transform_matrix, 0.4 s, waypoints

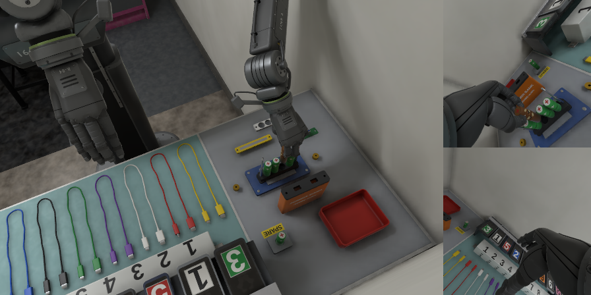R 468 74 380, 0 0 -100, 100 0 0, 81, tips 13 -10 103, 18 89 104, 3 90 105, -11 90 102, -24 88 86. L 492 403 121, 0 14 -99, -100 -1 0, 9, tips 12 -28 104, 20 -52 106, 5 -48 105, -8 -35 48, -18 -34 44. Base. Camera 805 147 774, -50 16 -85, 39 92 -6
right matrix: 0.000 1.000 -0.002 0.468 1.000 0.000 -0.001 0.074 -0.001 -0.002 -1.000 0.380; gripper: 0.081; thumb: 0.013 -0.010 0.103; index: 0.018 0.089 0.104; middle: 0.003 0.090 0.105; ring: -0.011 0.090 0.102; little: -0.024 0.088 0.086
left matrix: 0.006 -1.000 -0.002 0.492 -0.990 -0.006 0.143 0.403 -0.143 0.001 -0.990 0.121; gripper: 0.009; thumb: 0.012 -0.028 0.104; index: 0.020 -0.052 0.106; middle: 0.005 -0.048 0.105; ring: -0.008 -0.035 0.048; little: -0.018 -0.034 0.044
base: 0.000 0.000 0.000

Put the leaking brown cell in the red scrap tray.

right matrix: 0.001 1.000 -0.002 0.468 1.000 -0.001 0.000 0.075 0.000 -0.002 -1.000 0.379
left matrix: 0.004 -1.000 -0.004 0.504 -0.990 -0.005 0.142 0.408 -0.142 0.003 -0.990 0.174; gripper: 0.000; thumb: 0.015 -0.052 0.093; index: 0.018 -0.035 0.100; middle: 0.004 -0.039 0.100; ring: -0.009 -0.035 0.047
